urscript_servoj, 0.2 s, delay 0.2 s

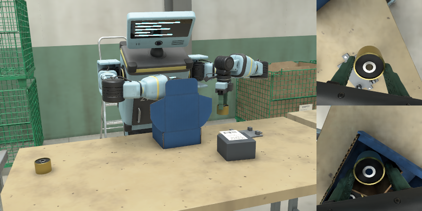R joints 118 10 -92 111 -91 88 -33, 369 29 44, -1 1 -100, 71 70 0, 61. L joints 118 63 -73 134 -79 101 -63, 362 258 131, -1 0 -100, -70 71 0, 57. Torso joints 387. Base. Camera 1682 -472 501, -93 28 -24, 30 95 -3
servoj([2.0543, 0.1745, -1.6070, 1.9420, -1.5913, 1.5287, -0.5821]) # right
rq_move(113) # right
servoj([2.0511, 1.0993, -1.2827, 2.3462, -1.3745, 1.7685, -1.0935]) # left
rq_move(122) # left
set_torso([0.387])
set_base([0.000, 0.000, 0.0000])

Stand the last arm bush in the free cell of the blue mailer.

servoj([2.1630, 0.1846, -1.5120, 1.9384, -1.4520, 1.5966, -0.5912]) # right
rq_move(106) # right
servoj([2.0546, 1.0211, -1.2906, 2.3038, -1.3866, 1.7725, -1.0585]) # left
rq_move(186) # left
set_base([0.000, 0.000, -0.0001])
